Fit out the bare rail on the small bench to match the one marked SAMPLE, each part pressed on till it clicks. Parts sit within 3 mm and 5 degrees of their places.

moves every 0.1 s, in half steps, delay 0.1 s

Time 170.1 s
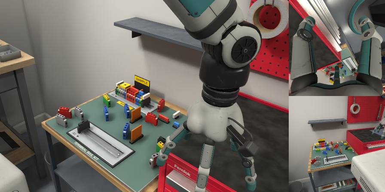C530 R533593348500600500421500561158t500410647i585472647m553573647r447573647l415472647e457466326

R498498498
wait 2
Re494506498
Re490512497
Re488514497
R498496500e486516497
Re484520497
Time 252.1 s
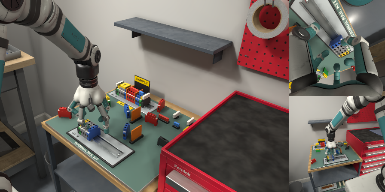C530 R457638443499600499425500566072t500421646i529490645m516522608r484522608l469490646e436516362

Rt500485494i506498501l494498500
R504496500t500481492i508497501l494498500
R517488511t500484493l496499500
R536480528t500487494
R563484550t500489494
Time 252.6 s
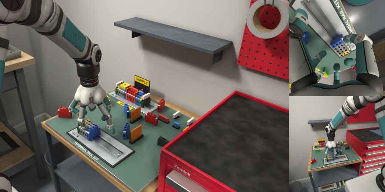C530 R459637445499600500425500566092t500392635i540487647m516522608r484522608l460487646e438517364

R584492570t500490493
R593498578500502500500t500490492
R595498579502502498500t500493494
R591500574
R584502568
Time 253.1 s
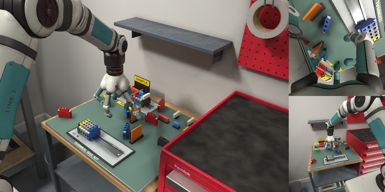C530 R479635462499600499425500567101t500378625i541487647m516522608r484522608l460487646e447528377

R563512552
R542518533
R519512515
hold
hold
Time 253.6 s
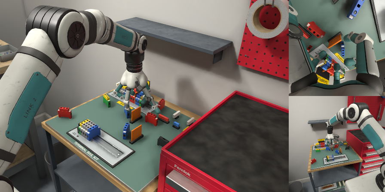C530 R494639475500600500425500567102t500377624i541487647m516522608r484522608l460487646e455541387

hold
hold
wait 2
R502506496t500497497
R502516496
R502522496t500498498
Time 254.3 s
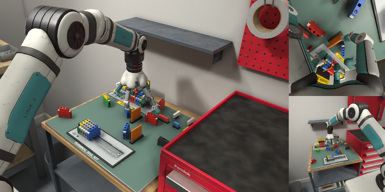C530 R494639475500600500425500567103t500376623i541487647m516522608r484522608l460487646e455541387

R500520498t500500501
R500512498
hold
hold
Rt500499499
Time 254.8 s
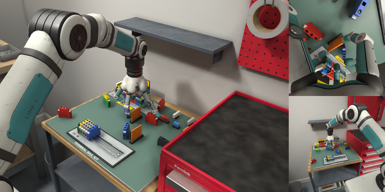C530 R494644475500600500425500567103t500375623i541487647m516522608r484522608l460487646e455542389

Ri495502500l504501501
Ri495502501
Rl504501501
Rt500501501i494502500l506502500
Ri493502499l506502500
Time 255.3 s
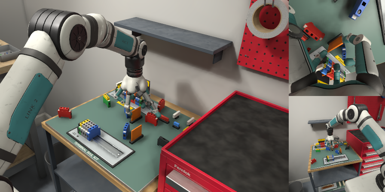C530 R494643475500600500425500567104t500374622i536488648m516522608r484522608l463488648e455542389

Ri494502499l506502499
Rt500499499i495502499l505502499
Ri493502498l508502498
Ri492502498
Rt500501501i491501497l509501497
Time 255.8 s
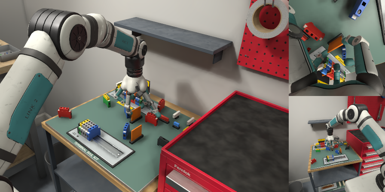C530 R494643475500600500425500567104t500374622i532491647m516522608r484522608l468490647e455542389

Ri490500497l510501497
Ri490499497l510500497
Rt500499499i490498497l510499497
R500496496
R500484496
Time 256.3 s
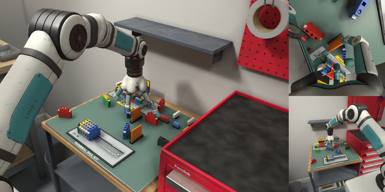C530 R494643475500600500425500567104t500374622i531489647m516522608r484522608l468489647e455542388

R498472496
R489464487
R476464474
R457468453
R438474434
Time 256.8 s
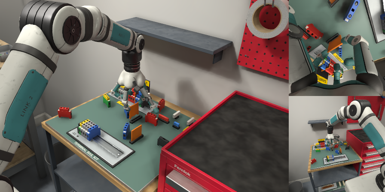C530 R490636472500600500426500567104t500374621i531488647m516522608r484522608l468489647e453537385

R427480423
R423482421
R423486421
R423488421
R429496427
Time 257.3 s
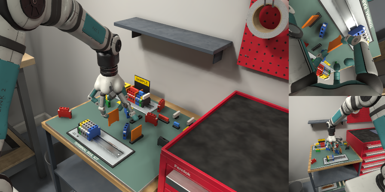C530 R471632451500600501426500567104t500374621i531488647m516522608r484522608l468489647e442521369

R438508442
R456524465
R475534484
R488524495
hold
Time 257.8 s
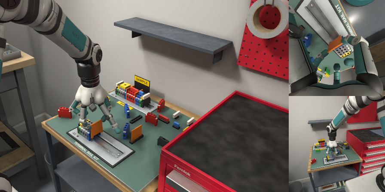C530 R459637441500600500425500567104t500374621i531488647m516522608r484522608l468489647e436515360

hold
hold
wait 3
R498504502504502502500
R494508506506502504500
R496510502504502504500
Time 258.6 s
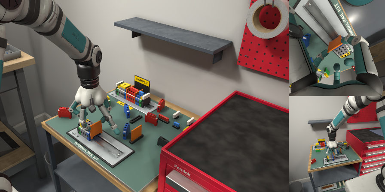C530 R458638442499600501426499567104t500374621i531488647m516522608r484522608l468489647e437516361

R498510500
R500510498
R500510498
hold
hold
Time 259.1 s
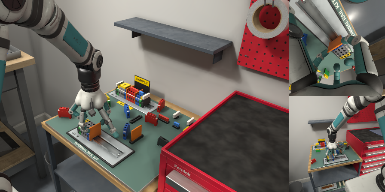C530 R457641442498600502427497568104t500374621i531488647m516522608r484522608l468489647e437517363

hold
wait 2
Ri505498500l495498500
Rl496499499
Ri504499499l496499499
Ri503500499l497499500
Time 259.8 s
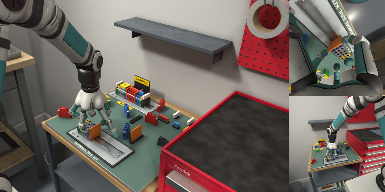C530 R457641442498600502427497568104t500374621i535487647m516522608r484522608l465488647e437517363

Rl498500500
Ri501501500l499500500
hold
hold
hold
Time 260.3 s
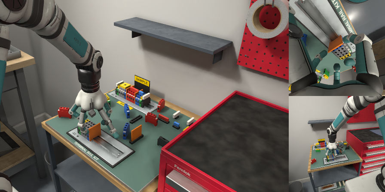C530 R457641442498600503427497568104t500374621i537488647m516522608r484522608l463488647e437517363

hold
hold
hold
hold
R500480494498498498500t500503503
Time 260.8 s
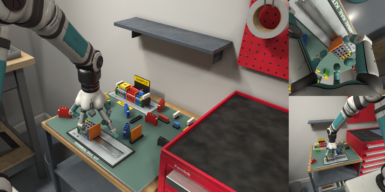C530 R457641442498600503427497568104t500374621i537488647m516522608r484522608l463488647e437517363

R503466492494498496500
R502472494496498496500
hold
hold
R500498498t500499499
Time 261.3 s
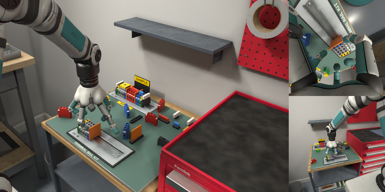C530 R458637442500600500425500567102t500377625i537488647m516522608r484522608l463488647e436516361

Ri490503500l510503500
Ri488504500l512504500
Ri488504500l512504500
hold
hold
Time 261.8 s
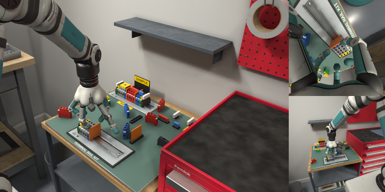C530 R458637442500600500425500567102t500377624i526492647m516522608r484522608l474491647e436516361

hold
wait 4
R500504498t500497497
R500508498
R500512498
R500516496t500500501
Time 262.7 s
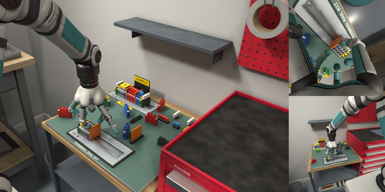C530 R458638442500600500426500567104t500374621i523493646m516522608r484522608l477492647e436516362

R500522496
R498524496i503499502
R498520496t500501501
R498512496i502499502
R500500496i501499502
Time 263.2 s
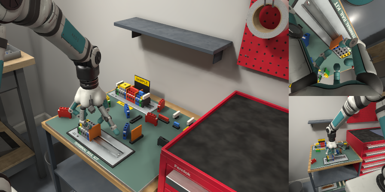C530 R458638442501600501426500567103t500375622i522493645m516522608r484522608l477492646e436516362

R500488496
R500480496t500499499i502500501
R500476496i501500500
R500482496
hold
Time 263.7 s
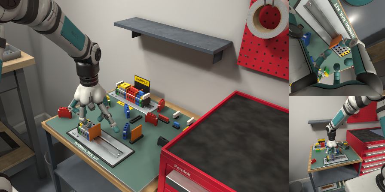C530 R458635442500600500425500567103t500375622i523492647m516522608r484522608l477492647e436515360

R500498498t500501501
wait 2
Rt500499499
Ri504499499l496499499
hold
Rt500500501i504499499
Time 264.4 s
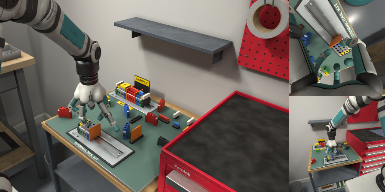C530 R458635442500600500426500567104t500374622i525492646m516522608r484522608l475492646e436515360

Ri505498500l495498500
Rt500501501i506498501l494498500
Rt500501501i506498501l494498501
Rt500503502i505498501l495498501
Rt500501501
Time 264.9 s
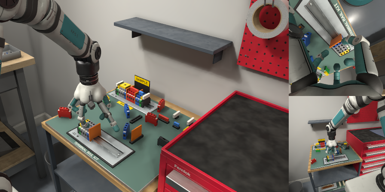C530 R458635442500600500426500567102t500377625i533489647m516522608r484522608l467489647e436515360

Rt500497497
Rt500497497i501500500l499500500
Rt500498498
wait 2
R489490509500510500500t500503503
R474482524500522500500
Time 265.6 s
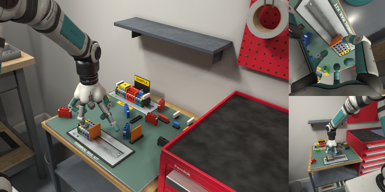C530 R458635442500600500426500567104t500374622i535489647m516522608r484522608l465489647e436515360

R453488545500536500500
R438500562500548500500t500501500
R429508571500556500500t500499499
R427508573502560500500
R427508573502560500500
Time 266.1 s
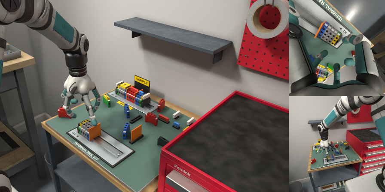C530 R445634455501600499454501589100t500379626i535489647m516522608r484522608l465489647e432519368

R429508573502558502500
R433510568502554502500
R442512558502548500500
R457516541502536500500
R472518526502522502500
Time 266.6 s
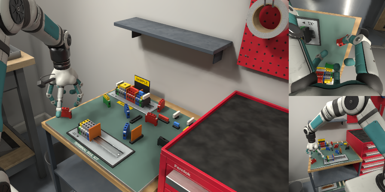C530 R426637474501600499503501600102t500376624i535489647m516522608r484522608l465489647e426529382

R487512511502510502500
hold
hold
R500496496500500500500
hold
